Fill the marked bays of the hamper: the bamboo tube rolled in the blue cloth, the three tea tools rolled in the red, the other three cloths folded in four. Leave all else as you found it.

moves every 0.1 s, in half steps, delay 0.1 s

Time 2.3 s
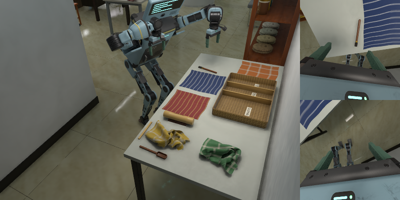C538 R501705659500600500422500437110e431669634 L607710687500600500423500436110e615669763

hold
B501499501
B505495505
B510490510
B515485515
B519480519
B524476524
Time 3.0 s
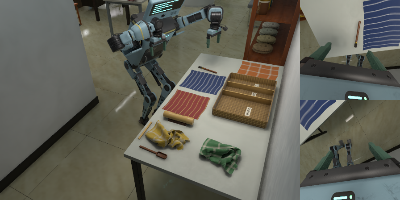C538 R504705653500600500424500434110e436669624 L608710685500600500425500434110e614669760

B528473528
B531470531
B533467533
B535465535
B537465536
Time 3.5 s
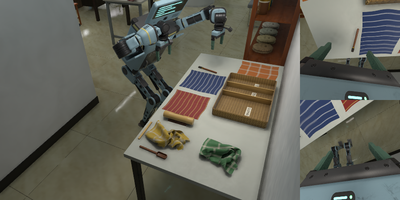C538 R515705634500600500432500426110e451669596 L615710677500600500433500426110e612669752

B537464537
B537464537
B537464536
B535466534
B532468533
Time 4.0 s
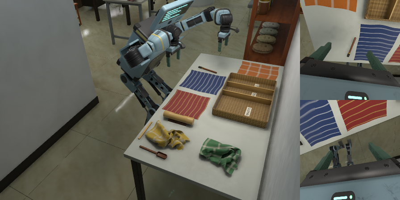C538 R531705612500600500443500418110e473669566 L624710668500600500443500417110e611669742

B530471530
B527474527
B523478523
B518482519
B513486514
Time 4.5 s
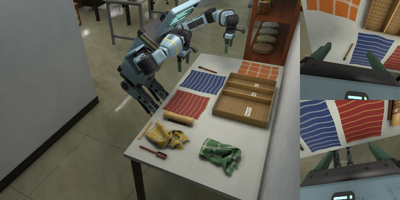C538 R545705597500600500452500413110e490669547 L632710663500600500452500412110e612669736

B509491509
B504496504
hold
hold
hold
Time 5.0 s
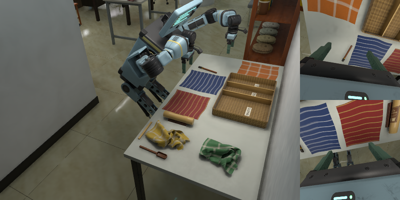C538 R548705595500600500454500411110e494669544 L634710662500600500454500411110e612669735

hold
hold
hold
hold
hold
R501502502502500499500
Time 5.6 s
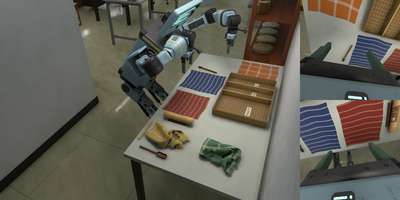C538 R548705595500600500453500411110e494669544 L634710662500600500454500411110e612669735

R499502509504502500500
R499504515510506503500
R500504522516508502500
R498506527520512503500
R496504534526514505500
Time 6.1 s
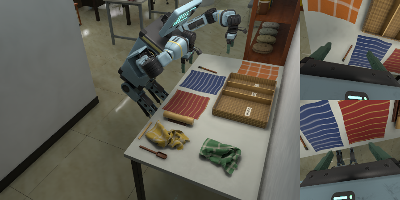C538 R548706599499599511448509415110e493671543 L634710662500600500454500411110e612669735

R496502540528516506500e494508496
R498500546533520509500e492510495
R499496552539526511500e491514493
R500490556542528514500e493516492
R501482558545532517500
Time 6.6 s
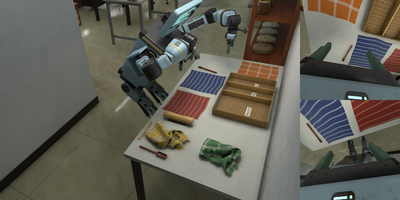C538 R548705612496591542431528433110e492674542 L634709662500600500454500411110e612669735

R505474558549536522500
R509462557553538527500
R516452552557542530500
R523446543559546535500e484524491
R530438533561546541500e482522492
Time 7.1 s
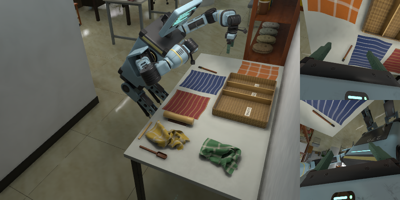C538 R551695626500559581406528480110e489681539 L634710662500600500454500411110e612669735

R541432523564548548500e481526490
R552430506566550554500e484530491
R562430489570552559500e477526492
R571434468571552562500
R580446447574550568500
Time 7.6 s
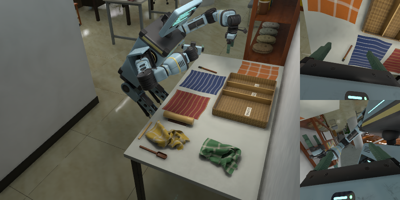C538 R565676626527508596408473528110e484687537 L634710662500600500454500411110e612669735

R588462427578550573500
R589482410579550577500
R587504393582548578500
R584530379584548579500
R575558372585548581500
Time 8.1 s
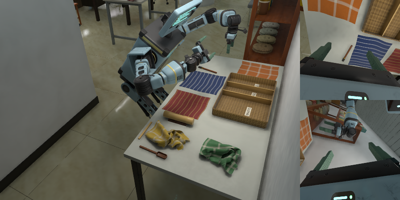C538 R589674601573481566466406510110e478695536 L634710662500600500454500411110e612669735

R560584372585548581500
R542608372585550581500
R522620380580550578500
R503624385573550572500
R484616393564552565500
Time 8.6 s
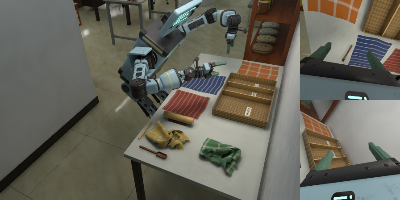C538 R598702568597513520523423440110e470699536 L634710662500600500454500411110e612669735

R470604400553552559500
R457584405543550554500
R449566413534548549500
R441550420528546545500
R435540427525544542500
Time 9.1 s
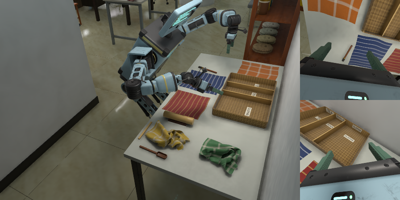C538 R586724544583556490514464408110e465699537 L634710662500600500454500411110e612669735

R429532438524540540500
R425528450523538538500
R421526458521536537500
R421522468520532535500
R420516477522530534500
